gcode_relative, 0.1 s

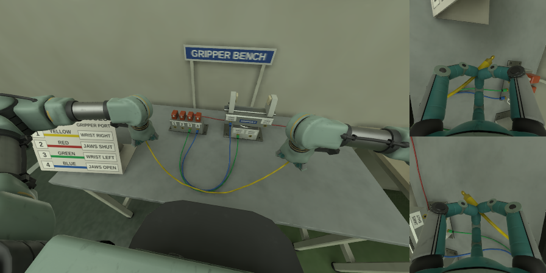R 457 -279 172, 30 -31 -90, -73 54 -43, 2, tips 0 -9 130, 9 2 134, -9 1 134. L 469 338 172, 28 32 -90, 71 56 42, 2, tips 0 9 129, 9 -2 133, -9 -2 134. Base. Camera 105 12 623, 68 10 -73, 15 -99 0

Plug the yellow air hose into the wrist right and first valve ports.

T1 G91 G1 X11.1 Y12.5 Z7.2 A0.8 B1.1 C3.8 S0.0
T2 G91 G1 X9.9 Y-5.7 Z7.1 A-0.7 B0.6 C-3.9 S0.0
